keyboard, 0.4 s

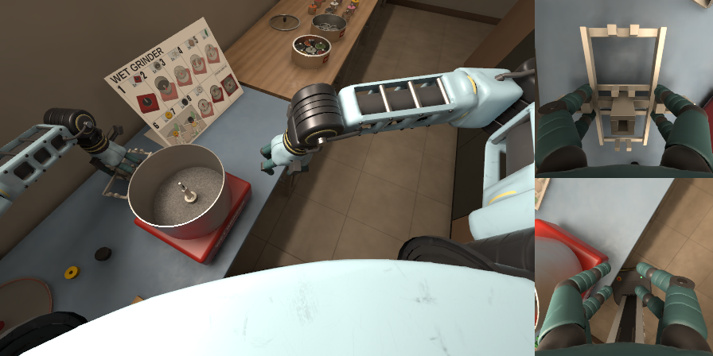R 34 424 272, -17 96 24, 99 16 7, 33, tips 18 -24 131, 19 24 131, -19 24 131, -19 -24 131. L -459 572 342, 0 100 1, 99 0 -17, 77, tips 19 46 131, 19 -48 131, -19 -47 131, -19 46 131. Base. Camera 626, 0 88 48, 100 0 0

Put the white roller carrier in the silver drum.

L> d13 r100 s6 i1 e2 j1 x14
